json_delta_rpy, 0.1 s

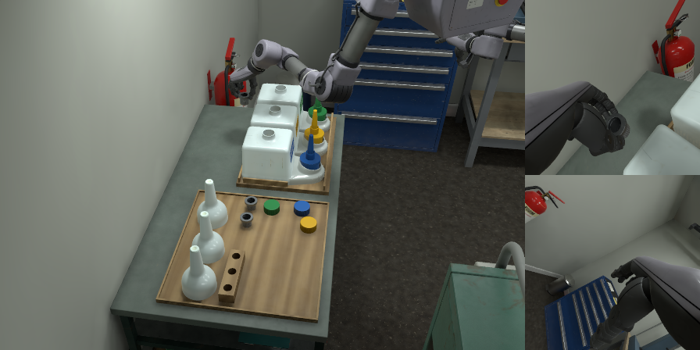R 310 -300 329, 56 -32 -77, 83 26 49, 96, tips 15 -12 123, 26 105 124, 5 106 125, -16 106 122, -40 102 103. L 484 461 239, 0 0 -100, -76 -65 0, 36, tips 14 -20 124, 23 -72 126, 5 -71 125, -12 -43 56, -28 -40 51. Base. Camera -1084 1052 1234, 71 -30 -63, -40 -92 -1

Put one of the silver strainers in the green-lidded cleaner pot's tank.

{"left": {"grip": 0.22}, "base": {"forward": 4.9, "left": 1.5, "turn_left": -0.9}}
